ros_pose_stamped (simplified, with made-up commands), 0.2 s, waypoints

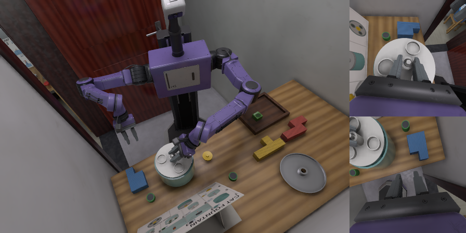R 447 -308 183, 39 9 -92, 23 -97 0, 32. L 560 -125 149, 4 -70 -71, -100 -7 1, 30. Base. Camera 976 -56 983, -61 -3 -79, 14 98 -14
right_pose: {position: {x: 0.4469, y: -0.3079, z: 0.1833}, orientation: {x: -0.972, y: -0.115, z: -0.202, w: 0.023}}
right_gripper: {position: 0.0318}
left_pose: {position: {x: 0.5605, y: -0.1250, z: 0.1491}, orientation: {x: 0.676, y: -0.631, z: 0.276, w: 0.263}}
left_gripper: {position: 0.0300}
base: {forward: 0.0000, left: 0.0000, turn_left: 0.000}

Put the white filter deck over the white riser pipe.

right_pose: {position: {x: 0.4468, y: -0.3076, z: 0.1833}, orientation: {x: -0.972, y: -0.115, z: -0.202, w: 0.023}}
left_pose: {position: {x: 0.5597, y: -0.1248, z: 0.1218}, orientation: {x: 0.676, y: -0.631, z: 0.276, w: 0.263}}
left_gripper: {position: 0.0245}
